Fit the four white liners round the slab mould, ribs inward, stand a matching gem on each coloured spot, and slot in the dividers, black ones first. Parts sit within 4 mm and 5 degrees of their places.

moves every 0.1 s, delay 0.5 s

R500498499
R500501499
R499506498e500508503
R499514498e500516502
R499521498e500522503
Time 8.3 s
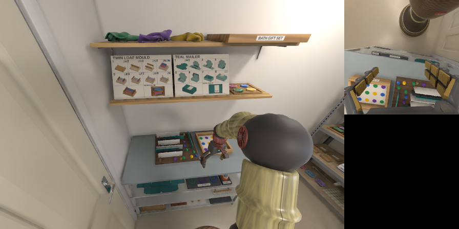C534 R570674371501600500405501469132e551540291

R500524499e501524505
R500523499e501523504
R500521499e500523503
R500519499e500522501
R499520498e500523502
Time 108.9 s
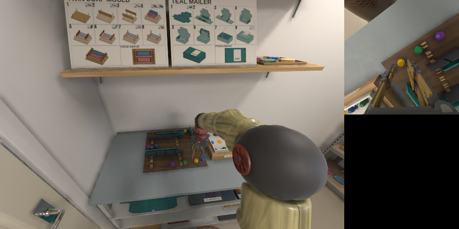C534 R543657372500600500409500541037e543538280

R501499500
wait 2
R500507498
R500515497
R500519497
R501516499500500500483
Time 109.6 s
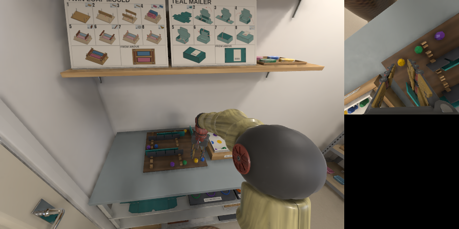C534 R543657372500600500409500541037e543538280

R501510499
hold
R500499499
hold
hold
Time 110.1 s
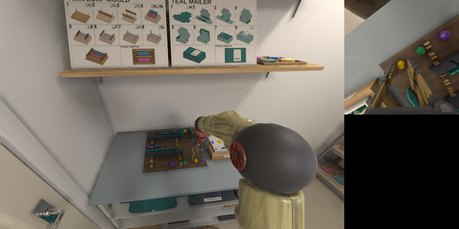C534 R543663371500600500409500540037e543539282

hold
R500499499500500500492
hold
hold
R500489499
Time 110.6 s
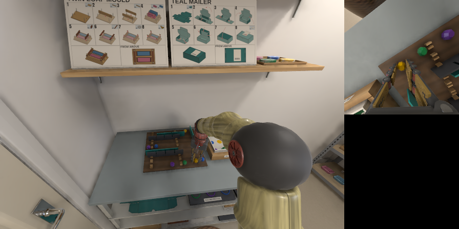C534 R543665372500600500409500540026e543539284

R500478499
R500464499
R502456500
R507455505
R515462511
R529479522
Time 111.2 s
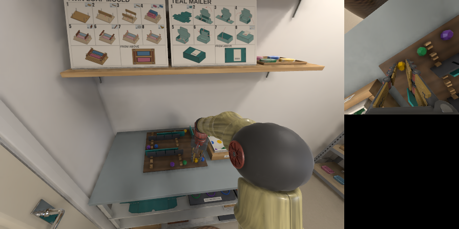C534 R543663371500600500409500541026e543539283

R541493531
R547502535
R547503535
R547502534
R547502534
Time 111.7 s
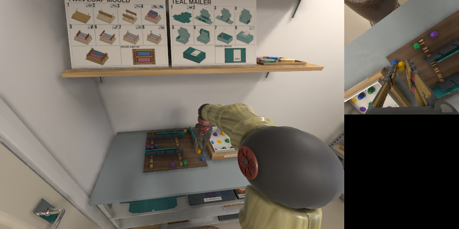C533 R547643375500600500409500541026e544536277

R547502534
R545503534
R541502531
R535502526
R526501518
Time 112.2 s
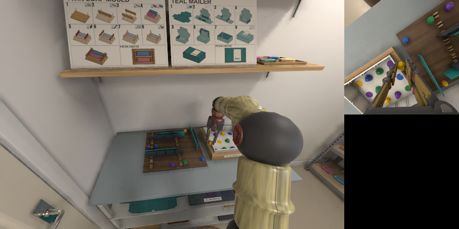C534 R570644392499600499409500541026e550540294

R517500512
R508498506
hold
hold
hold
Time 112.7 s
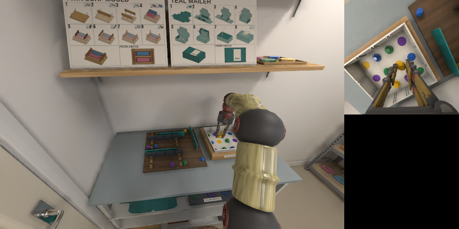C534 R591646408499600499409500541026e560549310

hold
hold
hold
R498498498
hold
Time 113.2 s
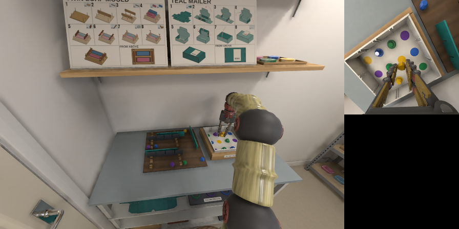C534 R594646410500600500409500541026e562551314

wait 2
R500512499
R500526499
R500534499
R500529499
R499520498
R499510498
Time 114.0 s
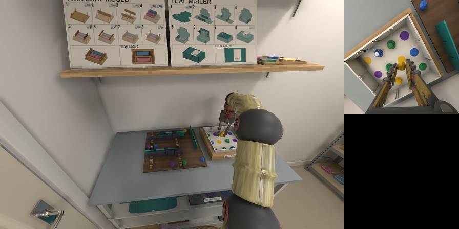C534 R594646410500600500409500541026e562551314

hold
hold
R500499499500500500510
R500499499500500500505
hold
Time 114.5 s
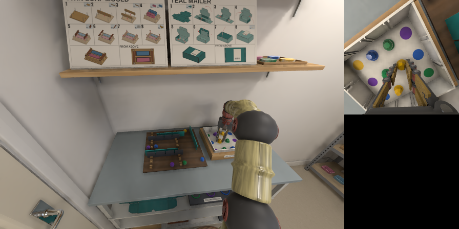C534 R594661410500600499409500541026e563555317

hold
hold
hold
R499497499
R499490499
R499481499
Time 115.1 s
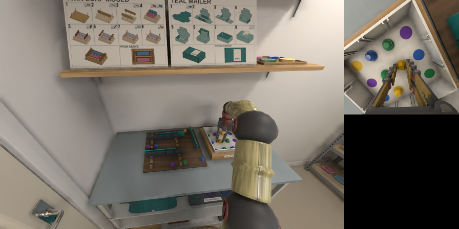C534 R594662410500600500409500541028e563555317

R499464498
R497452497501500500506
R488456488501503500500
R476472477500507500500
R463489466499511500500
R456499459499514500500
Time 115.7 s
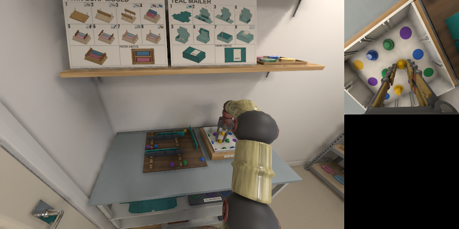C534 R594659410500600500409500541031e563554316

R453506455499515500500
R453506455499515500500
R452506455499515501500
R454507457499514501500
R462516464499512501500
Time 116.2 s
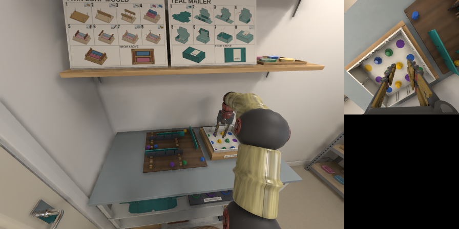C534 R585642402500600501413500549037e557545305

R473524474500509501500
R485526487
R495520495
R500511499499500501500
hold
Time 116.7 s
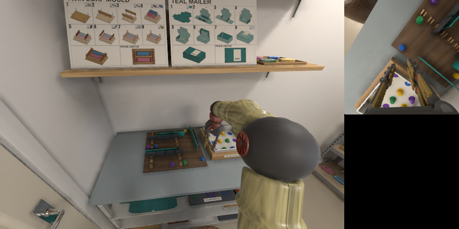C534 R562646381501600500428500570037e547538284

hold
hold
hold
hold
R500507499
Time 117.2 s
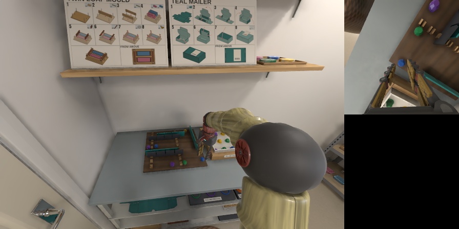C534 R554657374500600500434500575037e546538282

R500515499
R500519499
R500516499500500500483
R500510498
R500503499
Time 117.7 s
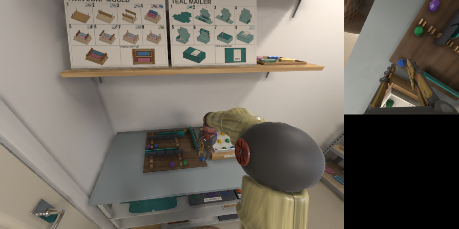C534 R554657374500600500434500575037e546538282

R500499499
hold
hold
hold
hold
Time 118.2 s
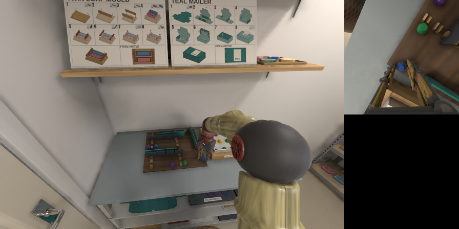C534 R554666374500600499434500575037e546540286

R500499499500500500492
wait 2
R500489499
R500477499
R500463500
R501456500500501500500
R505455506500505500500
